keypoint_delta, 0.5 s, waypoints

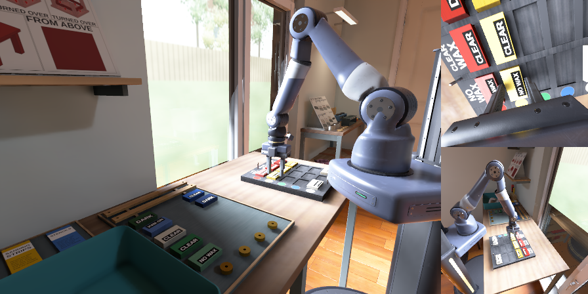R 226 349 946, 0 100 1, 79 0 -61, 45. Base. Camera 395, 0 24 97, 100 1 0

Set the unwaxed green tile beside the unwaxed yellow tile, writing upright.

R461470421494500501502500495 B500500500
